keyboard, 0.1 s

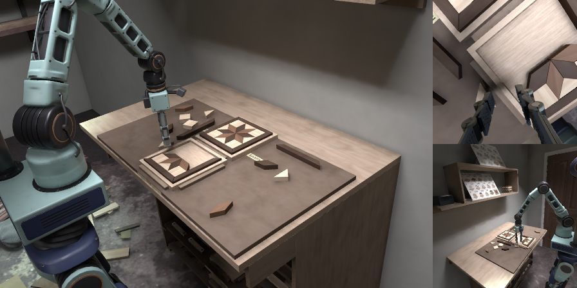R -242 657 1208, 0 100 -2, 24 -2 -97, 41. Base. Camera 736, -5 50 86, 100 10 0

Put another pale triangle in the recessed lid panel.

> a5 f2 w13 q4
